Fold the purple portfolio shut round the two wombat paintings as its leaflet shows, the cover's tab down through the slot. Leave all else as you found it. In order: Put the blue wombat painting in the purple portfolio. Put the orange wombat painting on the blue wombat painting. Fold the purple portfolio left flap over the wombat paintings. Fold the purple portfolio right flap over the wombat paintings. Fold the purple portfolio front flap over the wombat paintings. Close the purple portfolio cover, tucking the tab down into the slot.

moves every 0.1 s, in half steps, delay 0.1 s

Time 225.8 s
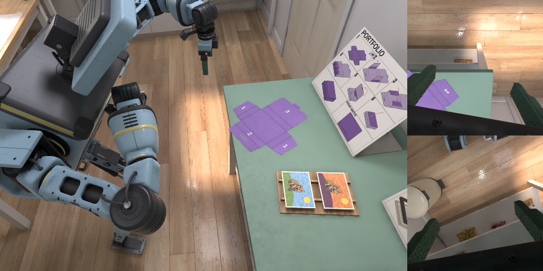C551 R441685393500600500515500599110e456644318 L494686493500600501516499599110e440642549

hold
Re503516505
Re507544512
Re508558517
Re507562520
Re506562524
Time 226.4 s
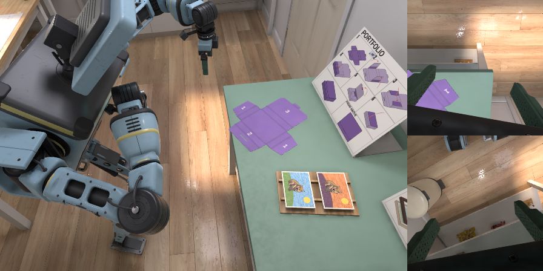C551 R441685393500600500515500599110e457655321 L494686493500600501516499599110e440642549

Re503560528
hold
Re500514508
hold
hold
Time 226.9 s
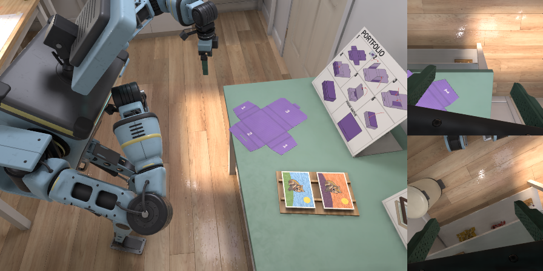C551 R441685393500600500515500599110e458664325 L494686493500600501516499599110e440642549

hold
hold
R501502496500498500500
R506504493499496502500
R509506488499494502500e494500482
R513508483499492502500e491496473
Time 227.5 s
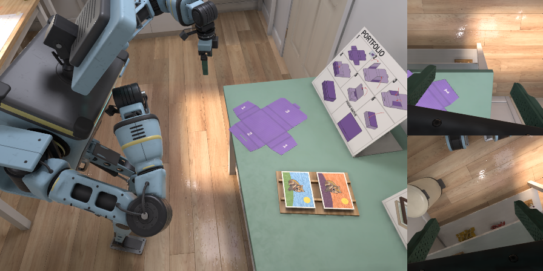C551 R442685391500600500512500599110e457664323 L494686493500600501516499599110e440642549

R516510477499488502500e487496463
R520514472501486502500e482498460
R521516466501484502500e477500453
R523516461501484502500e474498452
R526518457501482502500e469496444
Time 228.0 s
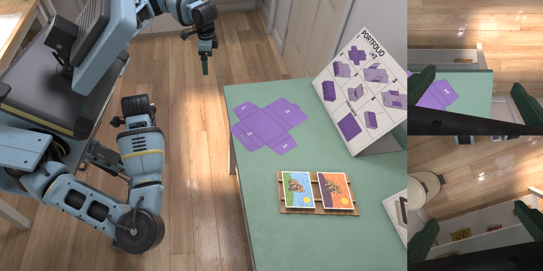C551 R448690382497600500497500600110e452663311 L494686493500600501516499599110e440642549

R525520451501478502500e465496445
R526520447502478501500e460494442
R526522441502476501500e454494438
R524522434502476501500e448494439
R521522429502474501500e444492440
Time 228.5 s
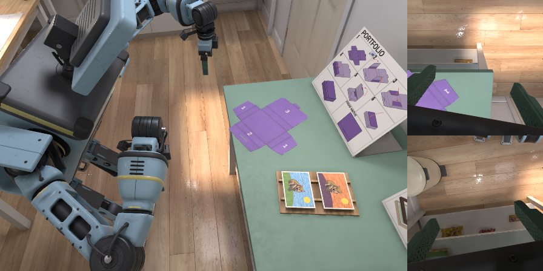C551 R454695368496600501478498597110e440662295 L494686493500600501516499599110e440642549

R519522427502474501500e439490440
R516522424502474501500e436488444
R513522421502472499500e429492446
R507522419502472499500e428490452
R503522418501474498500e427488456
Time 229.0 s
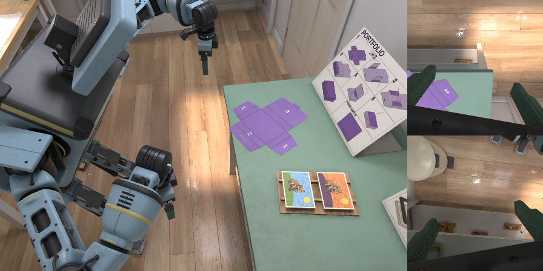C551 R458701347495600503454495589110e422660280 L494685493500600501516499599110e440642549

R499520417501474498500e427488462
R495518418501474498500e426488466
R492516421501474496500e425486470
R489514425499476496500e431488478
R486514428499478498500e433486480
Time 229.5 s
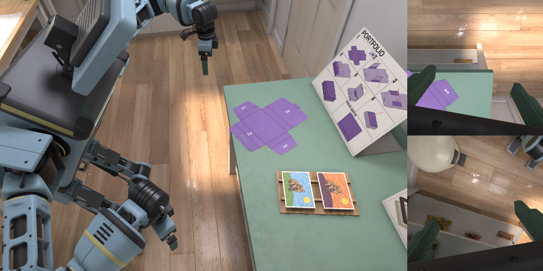C551 R456706326498600502434497575110e402656272 L494686493500600501516499599110e440642549

R484512434499480498500
R483510440499482498500
R481508447499482498500
R484508452499484498500
R486506461498488499500
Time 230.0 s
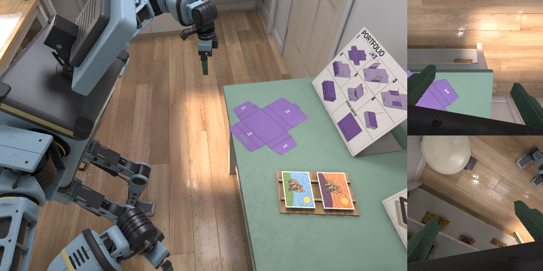C551 R452708310500600501422499563110e386654269 L494686493500600501516499599110e440642549

R486504467498490499500
R488504474498492499500
R492504483
R496502493500498500500
hold
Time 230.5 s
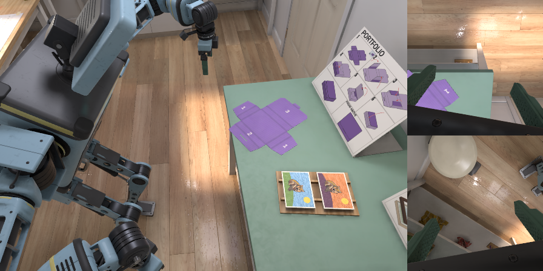C551 R449709305500600500419500558110e381653269 L494686493500600501516499599110e440642549

hold
hold
B504500505
B514499516
B526498530
B538497544
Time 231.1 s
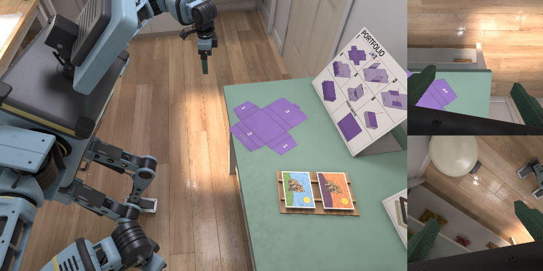C551 R459709307500600500416500554110e393653268 L495685498500600501511499599110e440642551

B548497556
B556498565
B561498570
B563498573
R502500501 B563498573
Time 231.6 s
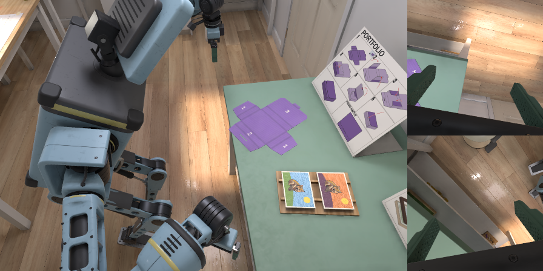C551 R507709324500600500406500535110e458653274 L502686519500600501490499599110e435642559

B560498570
B555498564
B546498555
B536498543
B525498529
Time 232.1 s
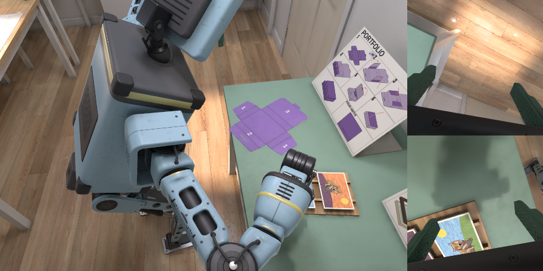C551 R555710356499600500401499512110e515653293 L504686543499600501466499594110e429642566

B513499515
hold
hold
hold
hold
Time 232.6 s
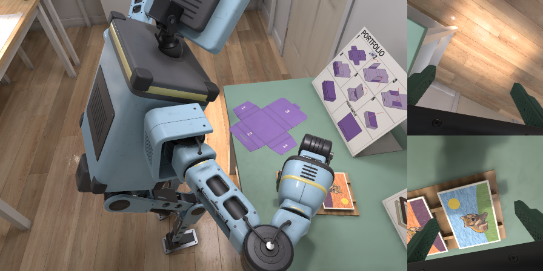C551 R561709362500600500400500508110e521653296 L503685547499600501463499593110e429642567

hold
hold
hold
R506512508
R512526516500498500500
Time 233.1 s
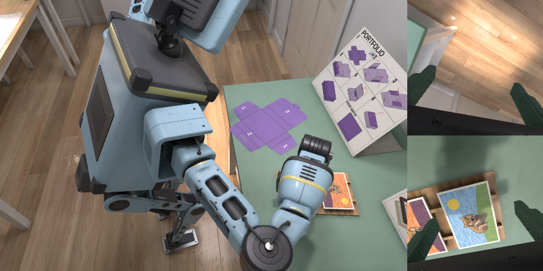C551 R562710362500600500400500508110e522653296 L503686547499600501463499593110e429642567

R517540521
R517546523500498500500
R512544518
R508534510501498498500
R503526503
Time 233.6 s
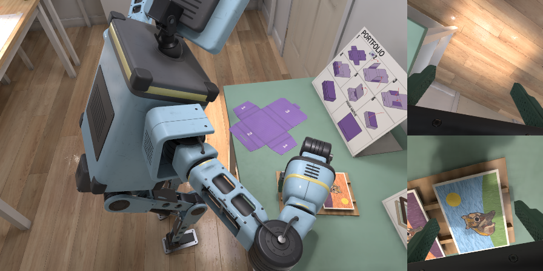C551 R565720367499600500400499506110e527657301 L503686547499600501463499593110e429642567

R500520500
R500512500
hold
hold
R500500500500500500474
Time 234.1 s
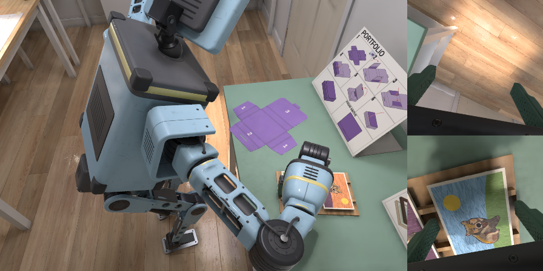C551 R566724367500600500400500506110e528658301 L503686547499600501463499593110e429642567

hold
hold
hold
hold
hold
R498484506498496499500
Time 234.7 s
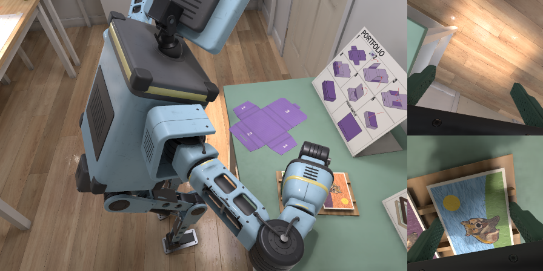C551 R566724367500600500400500506093e528658301 L503686547499600501463499593110e429642567

R496470514498492499500
R490462537500488500500
R484464560502484501500
R481472580500480500500
R476482591499478502500e560508561
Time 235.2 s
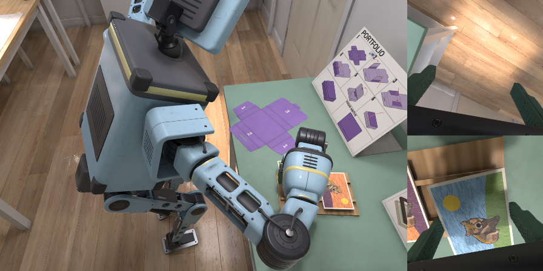C551 R563715379501600500400501493093e535659307 L503686547499600501463499593110e429642567

R475492595499476502500
R475498595500476500500
R474502597502478501500
R474506597502478501500
R475508595500478500500e544514590
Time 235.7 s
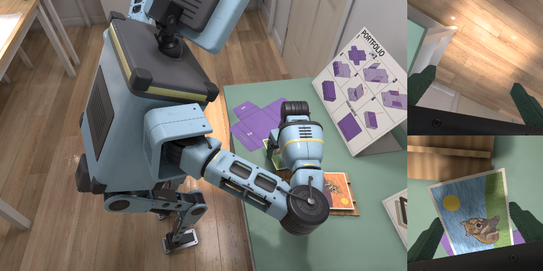C551 R555715407500600500405500470093e550663328 L503686547499600501463499593110e429642567

R475510595500476500500e538514591
R475512595502476499500e531514593
R475516595502478501500e525514593
R476516589500480500500
R478516581501480498500
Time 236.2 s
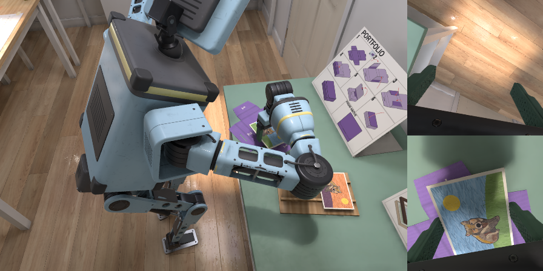C551 R549718430500600499412499453093e558667354 L503686547499600501463499593110e429642567

R483518566502482499500
R485516548502488501500
R493510525500494500500
R498504508500498500500
hold
